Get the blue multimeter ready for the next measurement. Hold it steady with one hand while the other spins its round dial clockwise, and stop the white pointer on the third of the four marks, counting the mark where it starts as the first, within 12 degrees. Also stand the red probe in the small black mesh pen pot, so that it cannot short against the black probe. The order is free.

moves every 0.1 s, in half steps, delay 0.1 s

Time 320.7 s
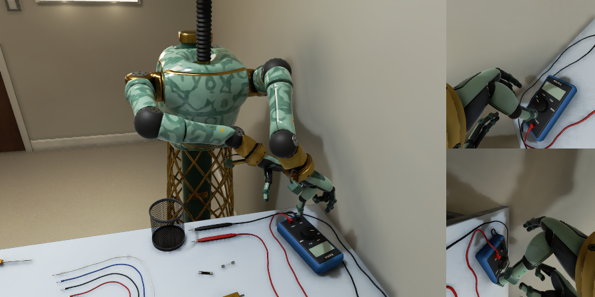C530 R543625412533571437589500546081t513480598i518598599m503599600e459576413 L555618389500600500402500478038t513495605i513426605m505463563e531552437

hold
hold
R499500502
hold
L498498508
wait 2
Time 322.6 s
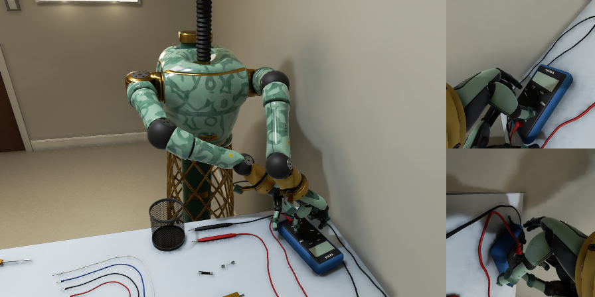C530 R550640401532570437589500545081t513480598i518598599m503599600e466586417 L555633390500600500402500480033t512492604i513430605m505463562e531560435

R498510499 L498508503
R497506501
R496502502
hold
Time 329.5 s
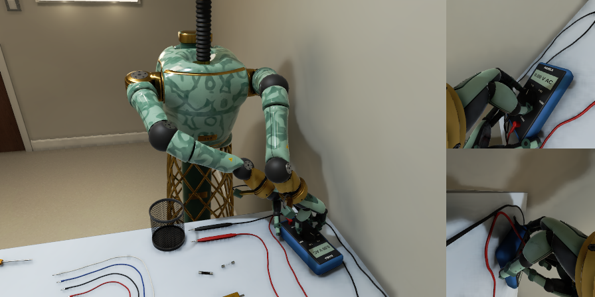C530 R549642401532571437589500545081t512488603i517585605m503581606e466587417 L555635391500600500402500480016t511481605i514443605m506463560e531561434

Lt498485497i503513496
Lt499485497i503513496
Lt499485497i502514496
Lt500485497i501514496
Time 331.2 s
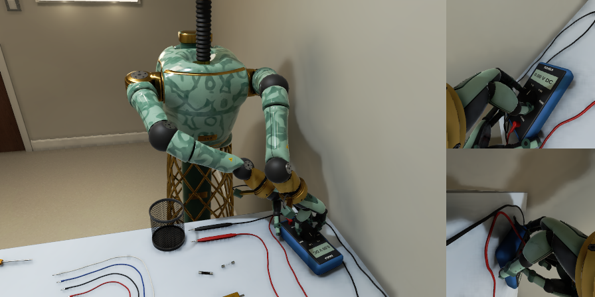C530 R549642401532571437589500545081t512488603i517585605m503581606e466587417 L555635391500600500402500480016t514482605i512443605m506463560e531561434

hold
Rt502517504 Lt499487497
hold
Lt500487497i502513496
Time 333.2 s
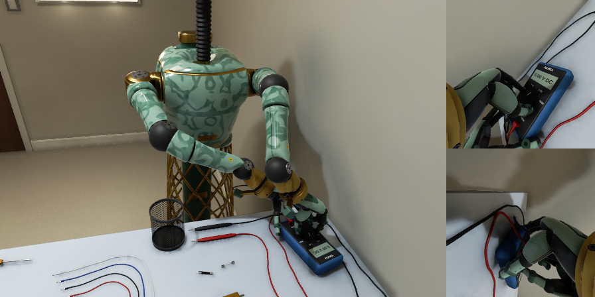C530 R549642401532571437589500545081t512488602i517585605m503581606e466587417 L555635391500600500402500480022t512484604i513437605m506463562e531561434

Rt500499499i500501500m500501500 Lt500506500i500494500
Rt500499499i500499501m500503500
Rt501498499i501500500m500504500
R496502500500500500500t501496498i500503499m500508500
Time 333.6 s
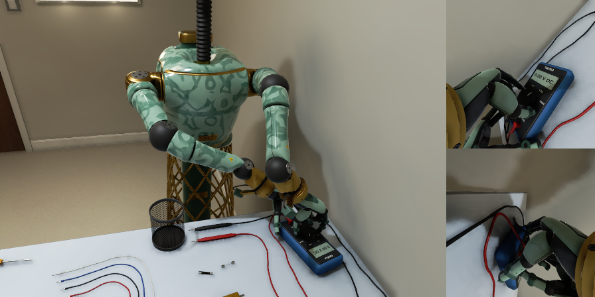C530 R550642401532571437589500545081t512485601i517589604m503582606e466587417 L555635391500600500402500480031t513491604i513431605m506463562e531561434

Rt503491494i501511493m500514495
Rt499494496i501511493
Rt500499499i501508494
Rt500504502i500502499m501504498
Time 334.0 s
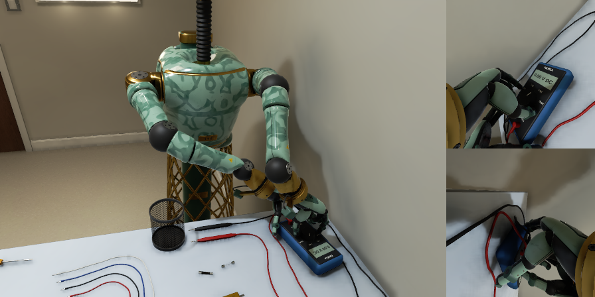C530 R550642400532571437589500545081t513477596i518598599m503595602e466587417 L555635390500600500402500480031t513491604i513431605m506463562e531561434

Rt501503502i500498501
Rt501502501
Rt500501500i500498501
hold
Rt499500500
hold
R495498504 L498498503
R494490506 L498492503
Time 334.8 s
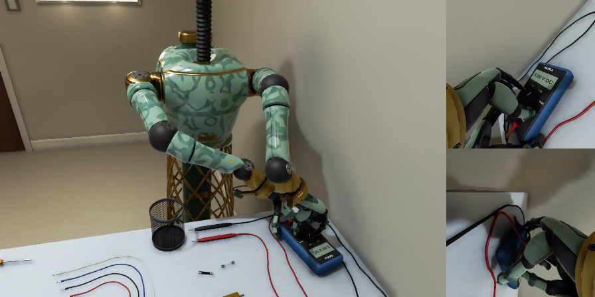C530 R550642401532571437589500545081t513481599i518597599m504598601e466587417 L555635390500600500402500480031t513491604i513431605m506463562e531561434

R494480510 L497482505e509498500
R491470516 L499472506
R487464523 L500464504
R483456530 L498454503
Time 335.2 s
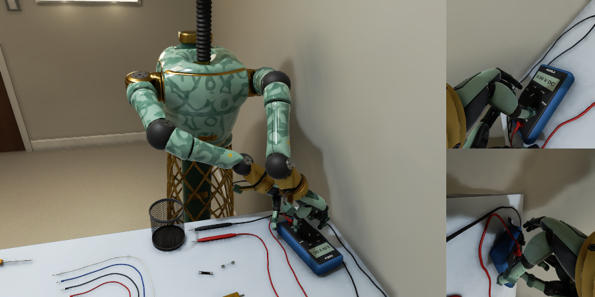C530 R548637403532571437589500545081t512481599i518597599m504598601e464583415 L555631391500600500402500480031t513491604i513431605m506463562e532557436

R479450537 L497446505
R477450540 L497444505
R478456538 L498448503
R484466532 L498458503
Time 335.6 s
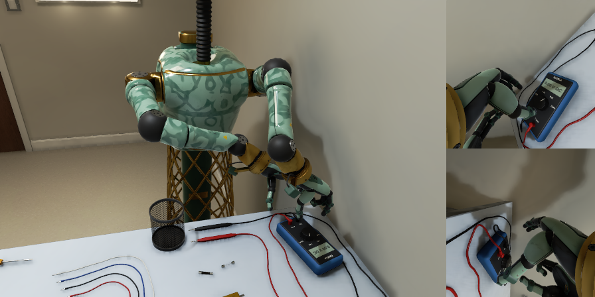C530 R544626411532571437589500545081t512481599i518597599m504598601e460576413 L555619391500600500402500480031t513491604i513431605m506463562e531550438

R488478521 L500470504
R494490510
L499496502
hold
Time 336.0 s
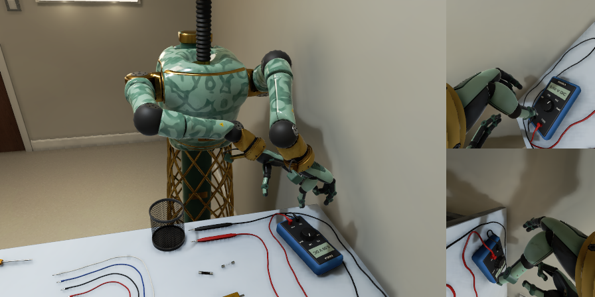C530 R543622414532571437589500545081t512481599i518597599m504598601e459574413 L555614391500600500402500480031t513491604i513431605m506463562e531548439

L498500503
hold
hold
Ri499499501m500498500
Rt500502501i498497502m500478501
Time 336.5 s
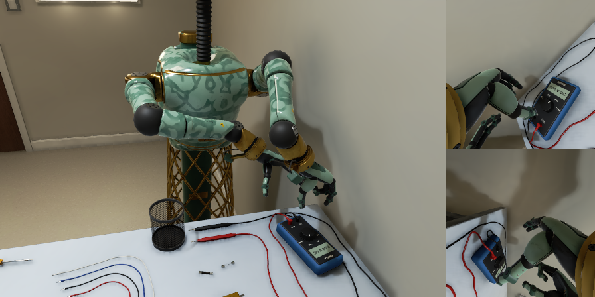C530 R543622414532571437589500545081t512481599i518597599m504598601e459574413 L555614391500600500402500480031t513491604i513431605m506463562e531548439

Rt500505503i496494503m500452488
Rt500508504i496493504m501446471
Rt500507504i497494503m502460465
Rm502483474
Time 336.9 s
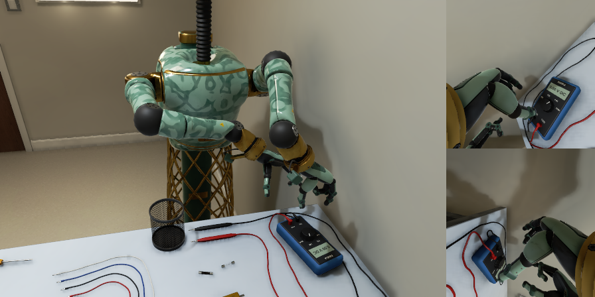C530 R543622414532571437589500545067t512487602i513591603m504542577e459574413 L555614391500600500402500480031t513491604i513431605m506463562e531548439

hold
Rm500498494
Rt501502500i500496501m500499496
R495496497503504499500t501508501i500489498 L498488503
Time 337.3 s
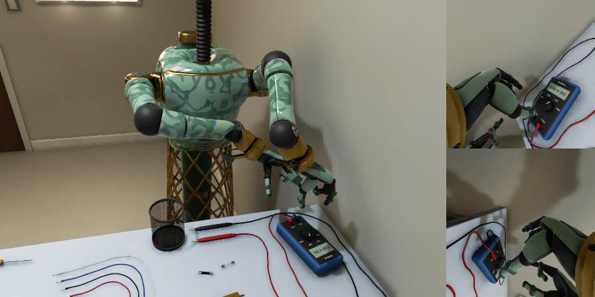C530 R543622414532571437589500545060t512490603i513588604m505536564e459574413 L555614391500600500402500480031t513491604i513431605m506463562e531548439

R491492492505510498500t501512497i500484490 L498472503
R487486486508516498500t500514491i500485487 L497452505
R484482479511522497500t499513487i500490489 L499434506
R482480476513528498500t500510489i501490495 L499422506
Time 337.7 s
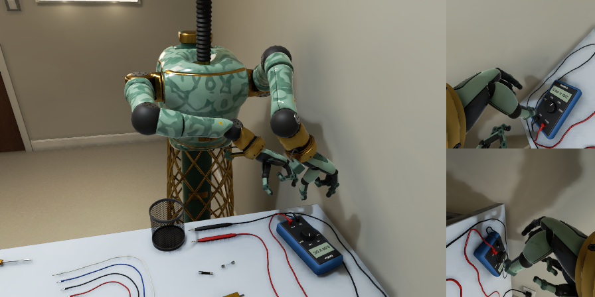C530 R540619410525574438594496534034t513506597i513569593m505536562e457573413 L555604391500600500402500480031t513491604i513431605m506463562e531544442

R479478472515532497500t500511494i501490499 L498416503
R477480471516532495500t501510498i501489500 L498418503
R476482473516532495500t501511499i500495500 L499424506
R477484476516532495500t500505500i500499500 L499438506
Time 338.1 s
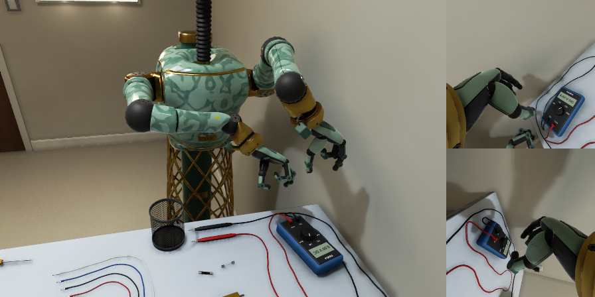C530 R535615404513581443599491510017t514518591i514558592m505536562e454571412 L555585391499600500402499480031t513491604i513431605m506463562e531541444

R479486477516532495500t500504498i501494497m500500499 L500454504
R478488478516532495500t500497500i500498500m500501500 L499474506
R477490480514532496500t500501500e492506498 L499492506
R476494482514534496500t500502500i500498500
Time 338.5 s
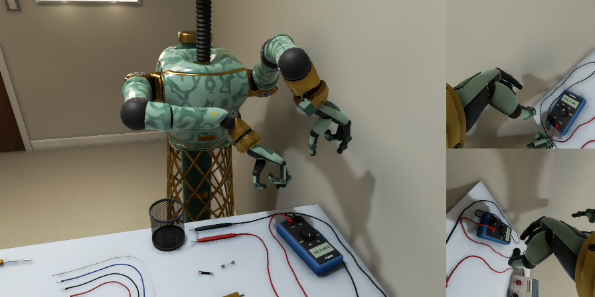C530 R530613399503588452598488484014t514520590i514555591m505537562e452571412 L555578391499600500402499480031t513491604i513431605m506463562e531542443

R477498484515534494500t501512496i502489495m500500498
R478500485515532494500t501502500i500501500m500500501
R477504487514532496500m500500501
R478506490512534495500t500496502
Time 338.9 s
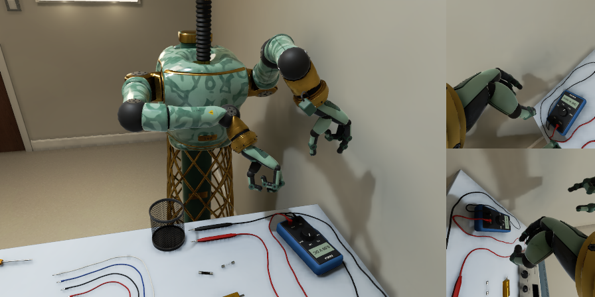C530 R525613395495593463590488458007t515525590i515553591m505537562e451571411 L555579390500600500402500480031t513491604i513431605m506463562e531542443

R477510492513534493500
R478512494513532493500
R477514496512534495500e503520499
R479518497511534497500
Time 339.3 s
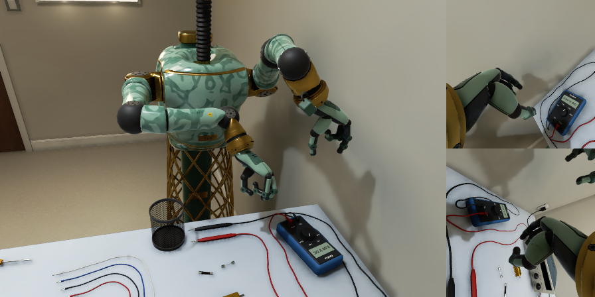C530 R520616394491596474575489435011t514523591i514556591m505537563e451574411 L555579390500600500402500480031t513491604i513431605m506463562e531542443

R478522499511534497500
R478524502512534495500
R477526503510534494500
R476526505509534496500
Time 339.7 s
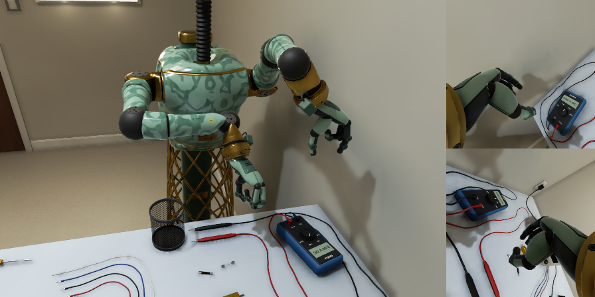C530 R516621394490598485555493417011t514523591i514556591m505537563e451577411 L555579390500600500402500480031t513491604i513431605m506463562e531542443

R476528505508534498500
R478528506508534498500
R482528508508530498500e507528504
R484522507506524497500e501524503
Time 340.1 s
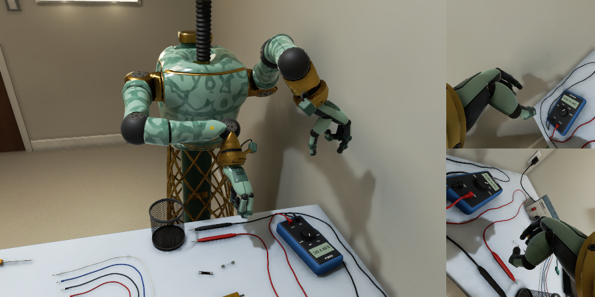C530 R511627395489599494532498405011t514523591i514556591m505537563e452581412 L555579390500600500402500480031t513491604i513431605m506463562e531542443

R487516507504518498500
R490510506503510499500
R495504504500504500500
hold
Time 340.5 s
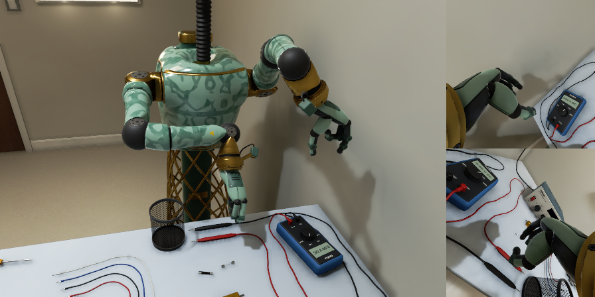C530 R509630396490599497523500403011t514523591i514556591m505537563e452583412 L555579390500600500402500480031t513491604i513431605m506463562e531542443

hold
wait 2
R502498501
hold
L500502509
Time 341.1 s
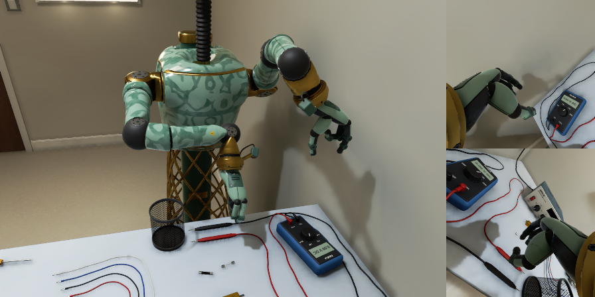C530 R510630396490599497523500403011t514523591i514556591m505537563e453583412 L555579390500600500402500480031t513491604i513431605m506463562e531542443

hold
L499502506
hold
R497508501
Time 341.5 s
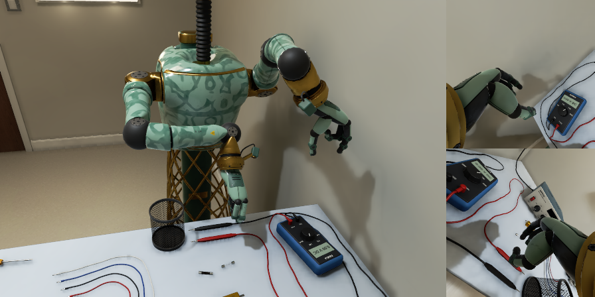C530 R510630396490599497523500403011t514523591i514556591m505537563e453583412 L555579391500600500402500480031t513491604i513431605m506463562e531542443

R497518501
R496528502
R495538502
R494544499
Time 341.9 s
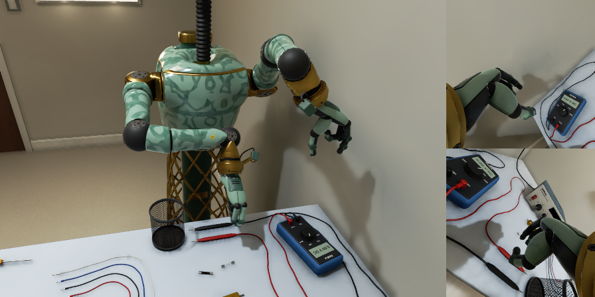C530 R509635395490599497523500403011t514523591i514556591m505537563e452586412 L555579391500600500402500480031t513491604i513431605m506463562e531542443

R496544500
R496540500e499526506
R496534502e501526507
R496526502500502500500
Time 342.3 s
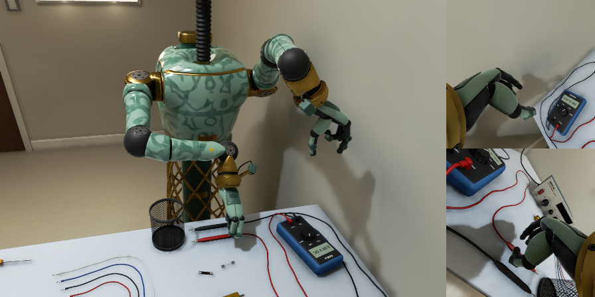C530 R508644395490599497523500403011t514523591i514556591m505537563e452591414 L555579391500600500402500480031t513491604i513431605m506463562e531541443

R498518503
R499512502
R499506502
R499502502
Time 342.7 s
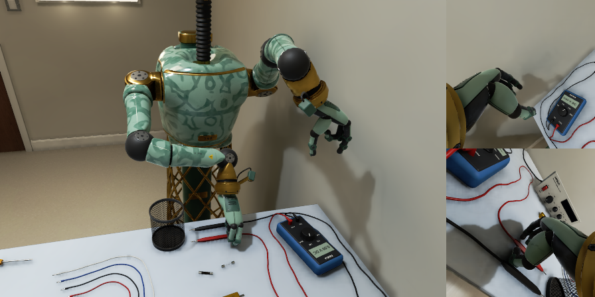C530 R508648395490599497522500403011t514523591i515556591m505537563e452592414 L555579391500600500402500480031t513491604i513431605m506463562e531541443

hold
hold
Rt500505500i500496501
hold
Ri500496501
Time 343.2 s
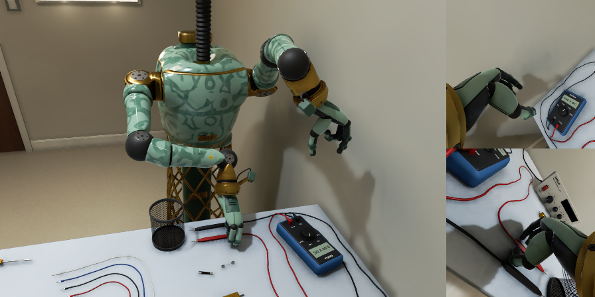C530 R508648395490599497523500403007t514526591i515554591m505537563e452592414 L555579391500600500402500480031t513491604i513431605m506463562e531542443

Ri500495500
R498500503
Rt500501500i500495500
Rt500501500i500496501
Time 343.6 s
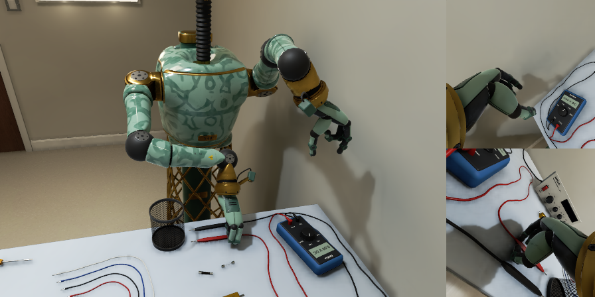C530 R508648395490599497523500403003t514528591i515549591m505537563e452592414 L555579391500600500402500480031t513491604i513431605m506463562e531541443

Ri500500501
Rt500501499i500498499m500500499
Rt501502498i501498498m500500497
hold
Rt501504499i501496499m500500497
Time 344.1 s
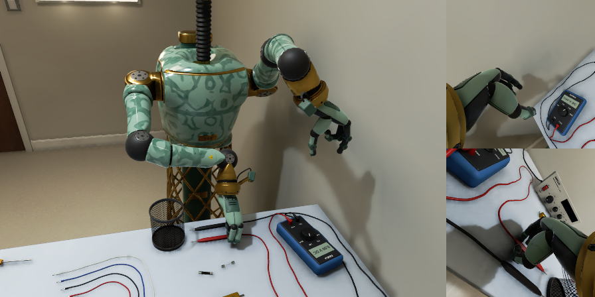C530 R508648395490599497523500403002t515528590i516548591m505537560e452592414 L555579391500600500402500480031t513491604i513431605m506463562e531541443

R498498503
Rm500500498
Rm500500497
R499498502i500496498
R499496502m500500498
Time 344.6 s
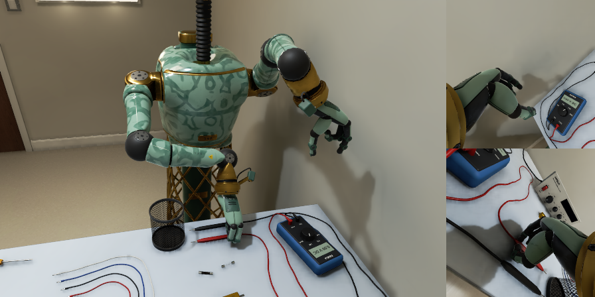C530 R508648395490599497523500403001t515529590i516547592m505537557e452592414 L555579391500600500402500480031t513491604i513431605m506463562e531541443

R499490502t500504498
R501478503501500498500t500505498i501495498m500500498
R502464504501500494500
R507446504503500490500
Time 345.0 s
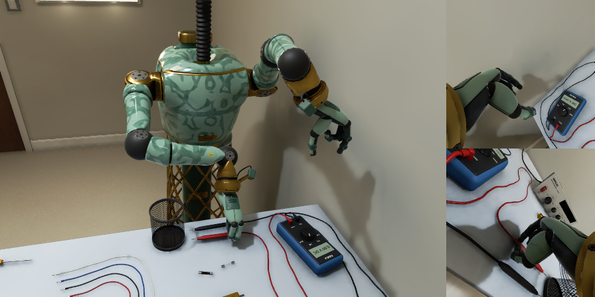C530 R509644395491600498523500403000t515529590i515547592m505537555e451589413 L555579391500600500402500480031t513491604i513431605m506463562e531541443

R511430504502500488500m500501498
R513414505503500483500e491470492
R515404506505500480500i501495497e488468493
R517400507507498476500t500506497i501494496e485466494
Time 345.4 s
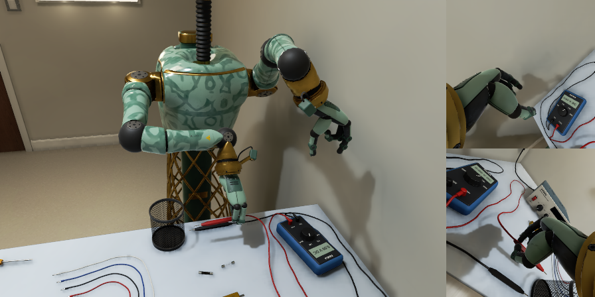C530 R512627396502600500523500403001t515529590i516547592m505538553e449582411 L555579391500600500402500480031t513491604i513431605m506463562e531542443

R517400507508500474500t501507496i502493495
R513404505506500473500t501508496i502492495
R509410505507500472500t501509495i502491494
R502420504509500468500t501509496i501490494e478488499
